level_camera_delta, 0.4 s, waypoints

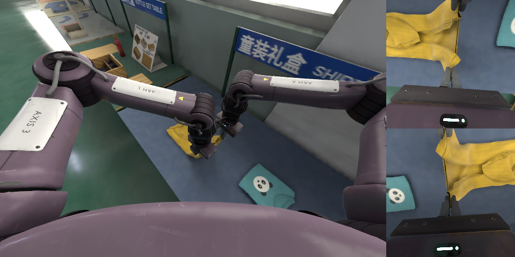R 142 527 330, -3 100 -2, -65 -1 76, 4. L 37 527 243, 7 100 6, 65 0 -76, 3. Base. Head 0 54. Camera 695, 0 81 58, 100 0 0

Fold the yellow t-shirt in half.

R497501503500500500497 L497501503500500501497 B552542501
